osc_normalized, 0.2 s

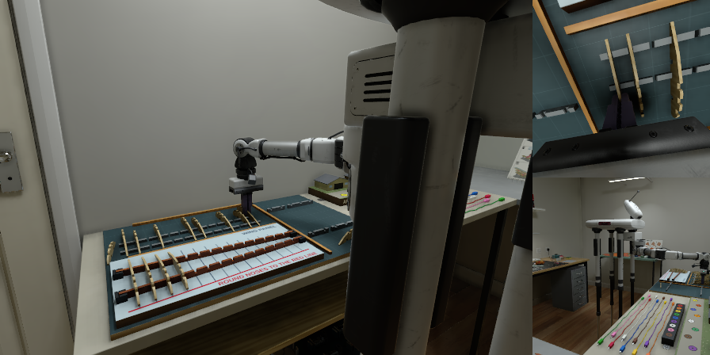R 848 -78 37, -1 0 -100, 0 100 0, 4. Base. Camera -5 346 388, 84 -49 -24, -51 -86 0

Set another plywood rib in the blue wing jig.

[0.000, 0.000, 0.045, 0.000, 0.000, 0.000, 1.00, 0.000, 0.000, 0.000]
